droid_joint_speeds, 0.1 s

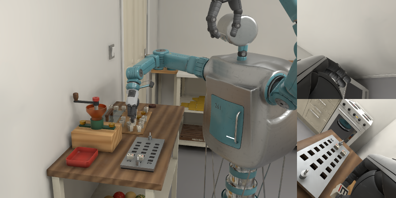R joints 113 80 -111 120 99 -47 -18, 436 -291 959, 0 0 -100, 62 78 0, 7, tips 15 31 124, 16 61 125, 7 45 62. L joints 147 41 -74 70 -90 115 -150, 451 300 1406, 0 0 -100, -100 0 0, 45, tips 15 -17 124, 21 -77 125, 4 -77 125. Torso joints 280. Base. Camera 985 899 1471, -45 -84 -30, -89 47 1

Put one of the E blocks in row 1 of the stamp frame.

[-0.22, -0.70, 0.01, 0.09, -0.83, 0.33, 1.27, 1.00, 0.000, 0.000, 0.000, 0.000, 0.000, 0.000, 0.000, 0.000, 0.000, 0.01, 0.00, 0.00, 0.01, 0.00, 0.01, 0.01, 0.53, 0.000, 0.000, 0.000, 0.000, 0.000, 0.000, 0.000, 0.000, 0.000, 0.000, 0.000, 0.000, 0.00]
